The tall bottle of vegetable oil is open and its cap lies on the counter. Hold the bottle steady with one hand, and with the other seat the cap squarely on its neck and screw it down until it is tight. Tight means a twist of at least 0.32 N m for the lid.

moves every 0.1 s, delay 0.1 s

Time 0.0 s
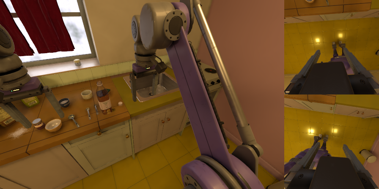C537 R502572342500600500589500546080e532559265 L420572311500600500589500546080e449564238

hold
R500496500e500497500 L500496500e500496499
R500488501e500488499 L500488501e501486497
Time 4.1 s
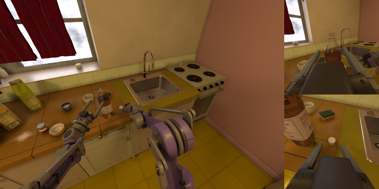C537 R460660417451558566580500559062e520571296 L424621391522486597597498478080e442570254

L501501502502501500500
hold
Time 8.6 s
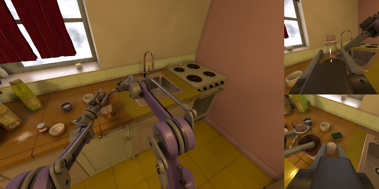C537 R445619423433558546557500582035e521571297 L430617413523483596597501476062e441580268

R483456487500484500500
R478468483500482501500
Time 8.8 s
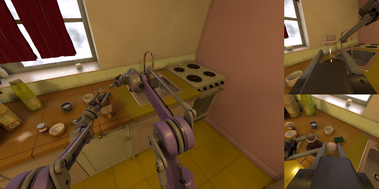C537 R442607421429558540549500587035e521572298 L430617413523483596597501476062e441580268

R473483480500481501500
R472496479500481501500
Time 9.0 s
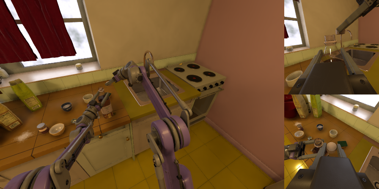C537 R438600417424558530537500593035e519575302 L430617413523483596597501476062e441580268

R476502481500484500500
R482502485500487500500
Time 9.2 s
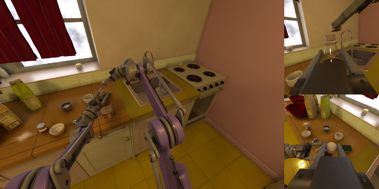C537 R432598413421558519523500597035e517578305 L430617413523483596597501476062e441580268

R490502492
hold
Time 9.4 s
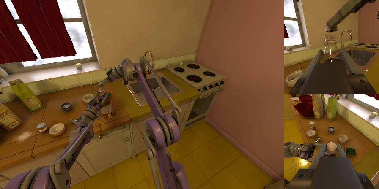C537 R428599409419558511514500599035e515581308 L430617413523483596597501477062e441580268

R500500500
R500500500500500500500
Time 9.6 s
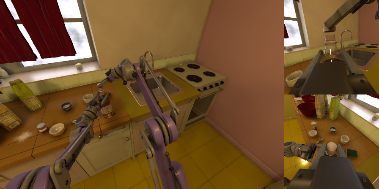C537 R427599409419558510512500599035e515582308 L430617413523483596597501477062e441580268

R500500500
hold
R500500500500499501500
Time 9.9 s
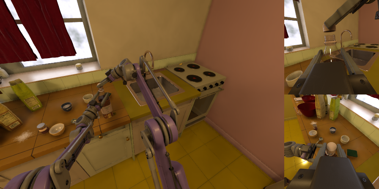C537 R427599409419558510512500599035e515582308 L430617413523483596597501476062e441580268

R502502499501497508500
R504503498501495514500
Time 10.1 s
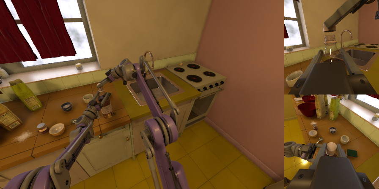C537 R427599409418557509511500599035e515582309 L430617413523483596597501476062e441580268

R504504498501494511500
R501505500500495504500
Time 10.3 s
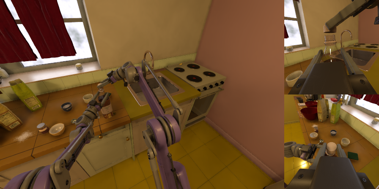C537 R428600408413549507508500600035e517579307 L430617413523483596597501476062e441580268

R497505501500497500500
R496502500500499499500
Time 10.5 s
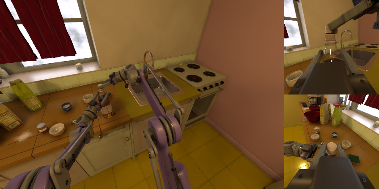C537 R428601408411545504504500600035e517580308 L430617413523483596597501476062e441580268

R496502500500500494500
R498503500499500489500
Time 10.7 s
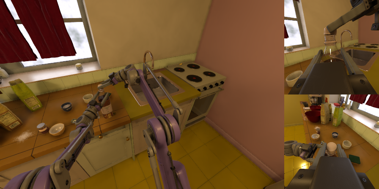C537 R427601408411546503503500600035e517581309 L430617413523483596597501477062e441580267

R499504500499500490500
R500506500500500494500
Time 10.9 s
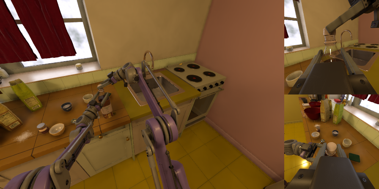C537 R426602408415552503503500600035e515584311 L430617413523483596597501476062e441580268

R500507500
R501506500500500499500
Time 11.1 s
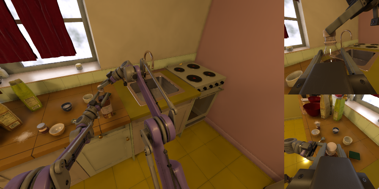C537 R427603408418557502503500600035e514585312 L430617413523483596597501476062e441580268

R501504500
R500503500
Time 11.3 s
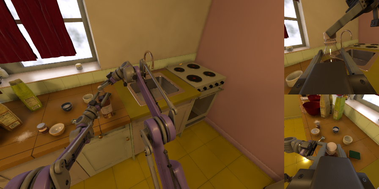C537 R426604408418557503503500600035e514585311 L430617413523483596597501476062e441580268

hold
hold
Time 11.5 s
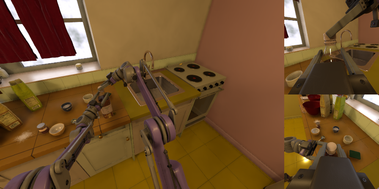C537 R426605408418557503503500600035e514585311 L430617413523483596597500476062e441580268

R500501502500508500500
R501501502500516500500
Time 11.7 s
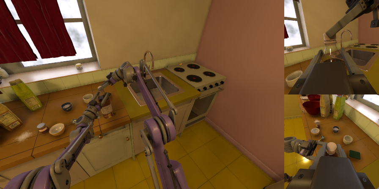C537 R426605408418557503503500600035e514584311 L430617413523483596597501476062e441580268

R501502501500519500500
R501501502500519500500
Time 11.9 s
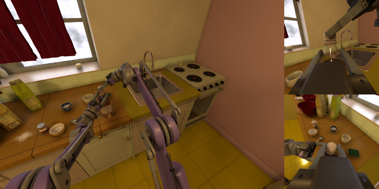C537 R426605408419557512514500599035e516578305 L430617413523483596597501476062e441580268

R501502503499519500500
R501501502499519500500
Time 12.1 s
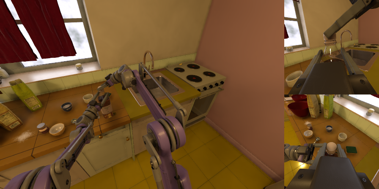C537 R427605409421557523528500596035e517573299 L430617413523482596597501476062e441580268

R501501502500519500500
R501502502500520500500
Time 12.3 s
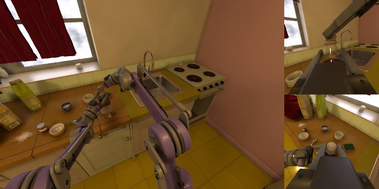C537 R427605409425557534541500591035e518570294 L430617413523483596597501476062e441580268

R501502502499520500500
R501502502499519500500
